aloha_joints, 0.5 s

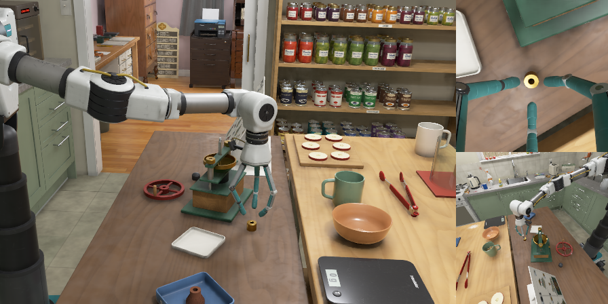R joints 74 19 -79 48 75 -83 12, 743 -220 63, 0 0 -100, 96 27 0, 41, tips 0 -27 199, 24 13 199, -23 13 199. Torso joints 475. Base. Camera 564 -1395 700, 8 93 -37, 100 -8 3
[1.288, 0.330, -1.382, 0.830, 1.304, -1.454, 0.214, 0.24, 0.000, -0.027, 0.199, 0.024, 0.013, 0.199, -0.023, 0.013, 0.199, 0.475, 0.000, 0.000, 0.000]

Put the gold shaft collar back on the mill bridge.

[1.245, 0.283, -1.386, 0.734, 1.287, -1.393, 0.171, 0.17, 0.000, -0.019, 0.199, 0.017, 0.009, 0.199, -0.016, 0.009, 0.199, 0.475, 0.000, 0.000, 0.000]
